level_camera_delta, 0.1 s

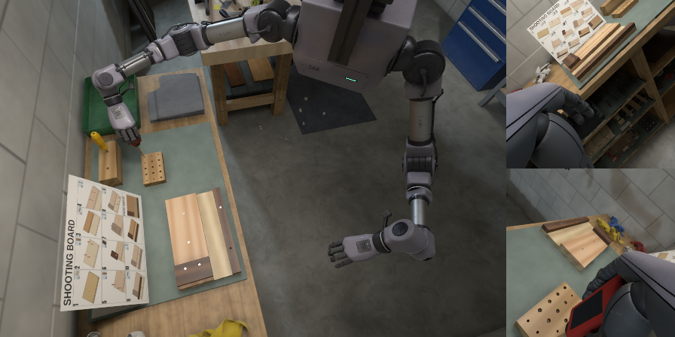R -446 908 665, 0 100 -5, 49 -5 -87, 35, tips 3 20 123, 22 68 125, 5 72 126, -13 74 122, -32 65 110. L 336 948 228, 0 100 0, 100 0 7, 88, tips 15 5 124, 25 -98 126, 5 -98 125, -15 -99 122, -38 -94 107. Base. Camera 1109, 2 87 49, 100 -2 0

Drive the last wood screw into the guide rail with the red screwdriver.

R500503500500500500485t508537488i498482494m500487496r500494499l501500500 L500500500500500500501t501499500i500501500m500500500r500500500l499497499 B500500500
